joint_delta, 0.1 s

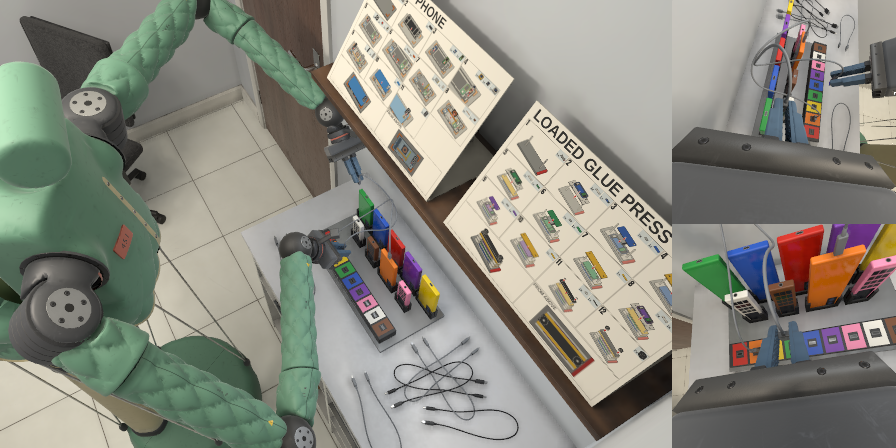R joints 49 23 -88 113 7 -72 70, 637 146 162, 64 31 -70, 44 -90 0, 15. L joints 80 72 -108 111 116 -26 -52, 697 333 261, 31 -67 -67, -90 -43 1, 6. Torso joints 916. Base. Camera 577 -700 1625, 3 54 -84, 100 -9 -3

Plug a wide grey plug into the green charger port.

R472495487456463538517485 L416474557437626510339494 B500500500
